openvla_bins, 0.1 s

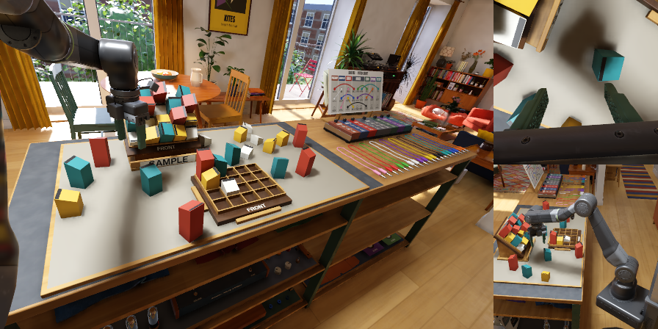R -336 -72 695, -13 85 51, 87 34 -34, 72. Base. Camera 515, 14 -85 -51

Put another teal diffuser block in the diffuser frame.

109 129 124 130 117 121 167 128 128 128
